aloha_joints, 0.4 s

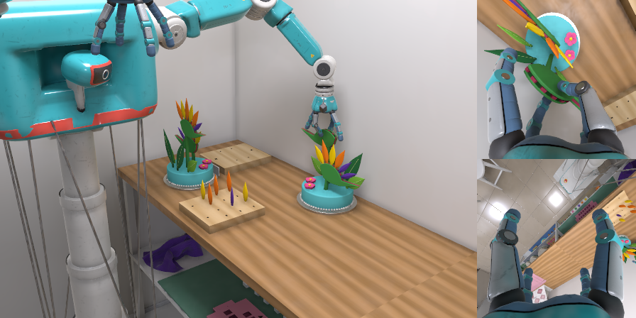R joints 105 18 -50 69 97 -115 -12, 419 21 604, 0 0 -100, 0 100 0, 126, tips 0 -73 123, 72 0 123, 0 72 123, -72 0 123. L joints -15 106 -42 78 -50 41 -130, 187 745 229, 4 3 -100, -1 -100 -3, 13, tips 0 11 123, 76 0 121, 0 -15 123, -82 0 119. Torso joints 680. Base. Camera 1276 -329 738, -77 52 -37, 56 83 -1
[-0.258, 1.845, -0.737, 1.354, -0.869, 0.708, -2.273, 0.10, 0.000, 0.011, 0.123, 0.076, 0.000, 0.121, 0.000, -0.015, 0.123, -0.082, 0.000, 0.119, 1.835, 0.307, -0.879, 1.210, 1.691, -2.012, -0.211, 1.00, 0.000, -0.073, 0.123, 0.072, 0.000, 0.123, 0.000, 0.072, 0.123, -0.072, 0.000, 0.123, 0.680, 0.000, 0.000, 0.000]

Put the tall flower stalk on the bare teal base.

[-0.289, 1.922, -0.739, 1.390, -0.776, 0.704, -2.314, 0.20, 0.000, 0.018, 0.123, 0.091, 0.000, 0.113, 0.000, -0.019, 0.122, -0.093, 0.000, 0.112, 1.835, 0.307, -0.879, 1.210, 1.691, -2.013, -0.211, 1.00, 0.000, -0.073, 0.123, 0.072, 0.000, 0.123, 0.000, 0.072, 0.123, -0.072, 0.000, 0.123, 0.680, 0.000, 0.000, 0.000]
